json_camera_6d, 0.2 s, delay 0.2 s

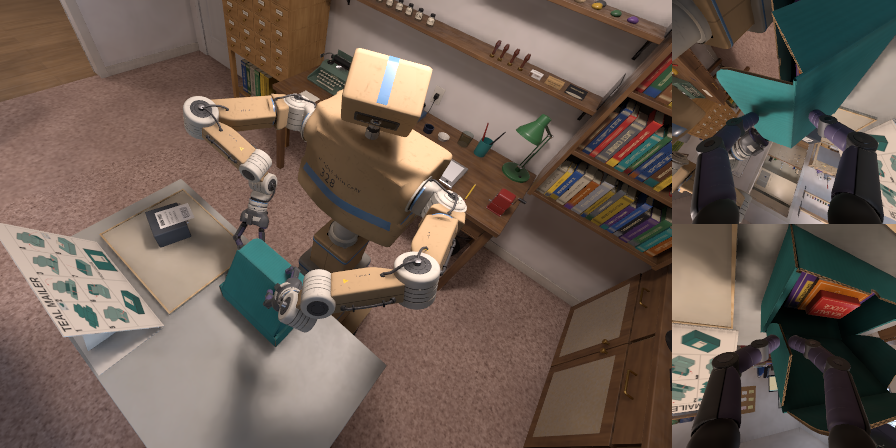R -287 94 994, -26 95 17, 95 29 -14, 9, tips 0 -13 144, 0 13 146. L -160 165 870, -35 -9 93, -64 75 -17, 59, tips 0 38 146, 0 -38 146. Base. Camera 1932, 15 -59 -79
{"right": {"position": [-0.287, 0.094, 0.994], "rotation": [0.184, -0.127, 0.975, 0.947, 0.287, -0.141], "gripper": 0.009, "thumb": [0.000, -0.013, 0.144], "index": [0.000, 0.013, 0.146]}, "left": {"position": [-0.160, 0.165, 0.870], "rotation": [0.684, 0.656, 0.318, -0.641, 0.749, -0.166], "gripper": 0.059, "thumb": [0.000, 0.038, 0.146], "index": [0.000, -0.038, 0.146]}, "base": [0.000, 0.000, 0.000]}

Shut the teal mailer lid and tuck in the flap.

{"right": {"position": [-0.345, 0.085, 0.991], "rotation": [0.425, -0.246, 0.871, 0.905, 0.133, -0.404], "gripper": 0.020, "thumb": [0.000, -0.019, 0.146], "index": [0.000, 0.017, 0.146]}, "left": {"position": [-0.165, 0.163, 0.890], "rotation": [0.569, 0.791, 0.226, -0.642, 0.599, -0.480], "gripper": 0.041, "thumb": [0.000, 0.031, 0.145], "index": [0.000, -0.026, 0.145]}, "base": [0.000, 0.000, 0.000]}
